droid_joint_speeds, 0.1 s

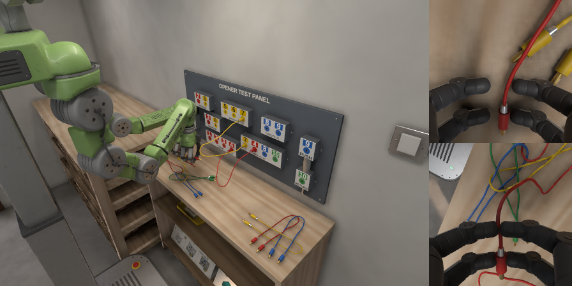R joints -18 2 33 83 104 165 92, 479 -71 135, 0 -1 -100, 86 51 -1, 0, tips 19 -8 130, 18 7 130, -18 12 130, -18 -11 130. L joints 0 24 14 51 146 107 159, 586 201 -2, 0 0 -100, -97 -24 0, 21, tips 18 19 131, 18 -18 131, -18 -18 130, -18 18 131. Torso joints 754. Base. Camera -58 -906 805, 54 67 -51, 75 -65 -6

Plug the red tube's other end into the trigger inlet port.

[0.00, 0.00, 0.00, 0.00, 0.00, 0.00, 0.00, 1.00, 0.000, 0.000, 0.000, 0.000, 0.000, 0.000, 0.000, 0.000, 0.000, 0.000, 0.000, 0.000, -0.01, 0.01, -0.01, -0.02, 0.01, -0.02, 0.01, 0.83, 0.000, 0.000, 0.000, 0.000, 0.000, 0.000, 0.000, 0.000, 0.000, 0.000, 0.000, 0.000, 0.000, 0.000, 0.000, 0.00]
